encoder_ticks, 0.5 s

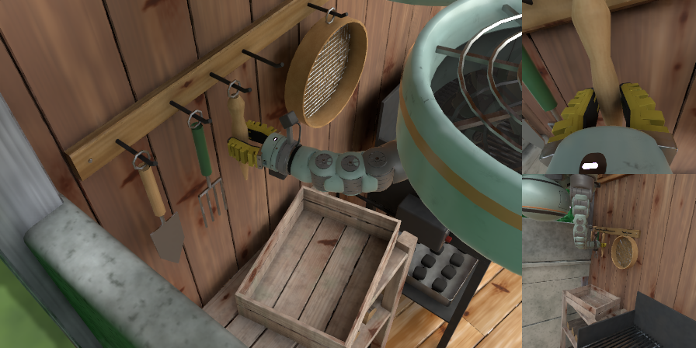R joints -106 8 1 14 -97 -17 103, 299 510 547, 59 81 1, 81 -59 0, 29. Torso joints 1076. Camera -413 484 1226, 67 -1 -74, -8 -99 -6
843,2137,2055,2209,941,1851,3220,29,1076

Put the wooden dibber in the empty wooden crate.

840,2126,2038,2227,944,1846,3169,5,1076
